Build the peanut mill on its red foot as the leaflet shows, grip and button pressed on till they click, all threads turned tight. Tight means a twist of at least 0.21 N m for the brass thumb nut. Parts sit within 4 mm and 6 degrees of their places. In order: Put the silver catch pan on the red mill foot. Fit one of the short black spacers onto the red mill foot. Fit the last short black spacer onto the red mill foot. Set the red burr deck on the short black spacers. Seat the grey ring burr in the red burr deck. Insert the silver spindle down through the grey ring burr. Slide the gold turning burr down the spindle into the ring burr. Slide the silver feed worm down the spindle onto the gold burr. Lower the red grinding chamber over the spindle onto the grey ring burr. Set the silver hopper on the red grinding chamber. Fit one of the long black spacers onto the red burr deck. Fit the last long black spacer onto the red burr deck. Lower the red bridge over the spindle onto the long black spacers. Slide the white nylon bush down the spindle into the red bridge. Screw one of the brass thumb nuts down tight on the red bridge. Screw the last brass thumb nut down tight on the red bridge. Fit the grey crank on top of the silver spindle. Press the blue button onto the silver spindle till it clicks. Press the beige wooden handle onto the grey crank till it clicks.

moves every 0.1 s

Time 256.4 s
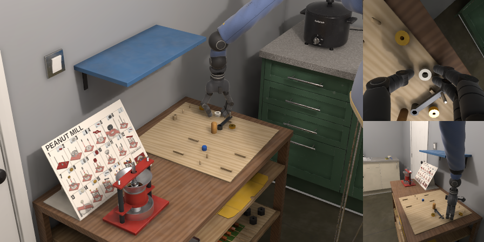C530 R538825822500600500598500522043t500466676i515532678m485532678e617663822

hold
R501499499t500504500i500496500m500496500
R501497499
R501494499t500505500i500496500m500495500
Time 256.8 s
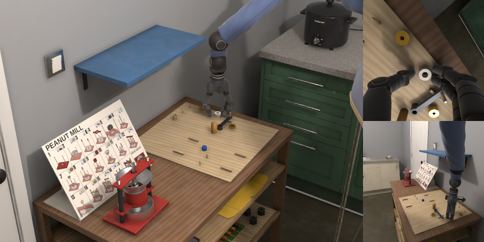C530 R538825822500600500598500522037t500469676i515529678m485529678e618663822

R501493499t500505500i500496500m500496500
R501495499t500504500i500496500m500496500
Rt500505500i500496500m500496500
Rt500504500i500496500m500496500
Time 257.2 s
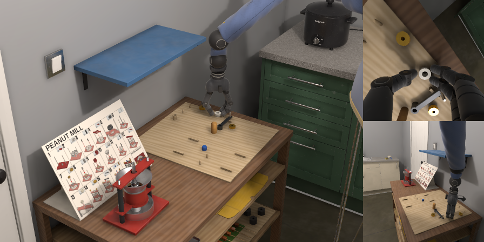C530 R538823823500600500598500522028t500475676i515525678m485525678e618662822

Rt500504500i500496500m500496500
Rt500504500i500496500m500496500
Rt500504500i500496500m500496500
Rt500499500i500496500m500501500
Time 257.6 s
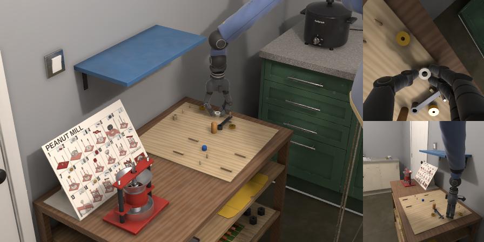C530 R538823823500600500598500522021t500478677i515521678m485522678e618662822

Rt500502500i500499500m500499500
Rt500506498i500497499m500496499
Rt500508497i500497498m500494498
Rt500506498m500496499
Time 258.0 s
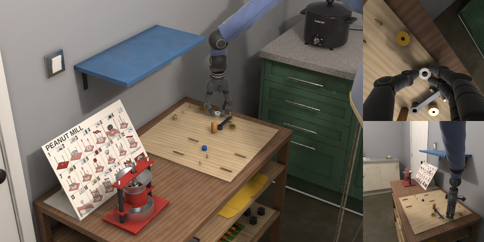C530 R538824823500600500598500522020t500479676i515521678m485522678e618662822

Rt500506498i500496499m500495499
Ri500495499
Rt500506498m500494498
hold
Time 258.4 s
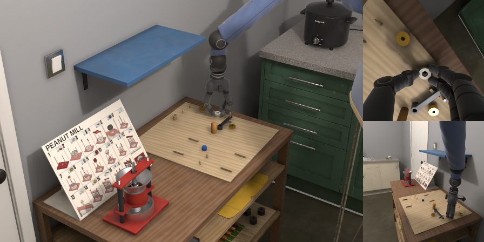C530 R538823823500600500598500522020t500479676i515521678m485521678e618662822

hold
R501485499
R502469498t500507497i500494498
R505456489501497501500t500508497m500494498
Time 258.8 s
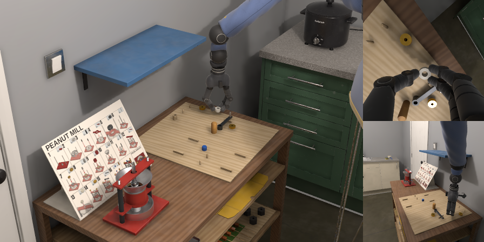C530 R539815822500600501597500522019t500479676i515521678m485521678e622660823

R508449478502493502500t500509497i500493498m500493498
R512450464503490501500
R513456453503487501500
R511464445503486502500
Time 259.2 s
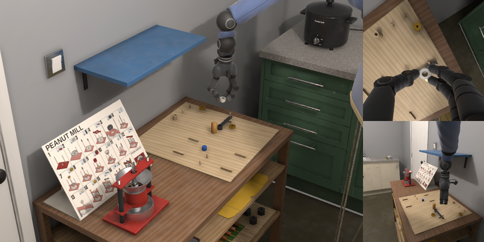C530 R544795805496600505592502538019t500479676i515521678m485521678e636655827

R510470441504486502500
R507476438504485501500
R504479436503484500500
R501483435503484500500
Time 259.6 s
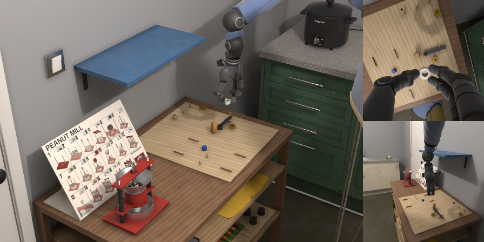C530 R546785779491599509581502558019t500479676i515521678m485521678e635654827

R498484435503483501500e463492492
R495486435502483500500e454489487
R491485432501482499500e447490484
R486488434501482499500e444493480
